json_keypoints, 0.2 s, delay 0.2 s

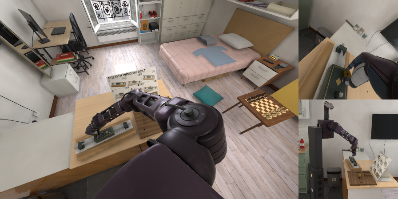R 507 47 111, -1 0 -100, 66 75 -1, 9, tips 10 24 104, 13 55 105, 5 37 57, -8 34 51, -18 33 47. Base. Head -48 55. Camera 101 -55 810, 38 -43 -82, -74 -67 0
{"arm": {"points": [507.6, 47.1, 231.4, 496.9, 35.8, 111.5, 516.1, 57.4, 111.3], "thumb": [10.1, 24.1, 104.1], "index": [12.5, 54.6, 105.3], "middle": [5.1, 36.6, 57.4], "ring": [-8.0, 33.8, 51.1], "little": [-17.8, 33.0, 46.6]}, "base": [0.0, 0.0, 0.000], "head": [-0.837, 0.959]}

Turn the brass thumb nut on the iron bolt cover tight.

{"arm": {"points": [508.2, 46.5, 231.9, 497.2, 45.3, 112.0, 517.1, 47.6, 111.8], "thumb": [17.1, 44.1, 97.1], "index": [16.5, 34.6, 97.3], "middle": [5.1, 36.6, 54.4], "ring": [-8.0, 34.7, 48.1], "little": [-17.5, 33.3, 43.5]}}
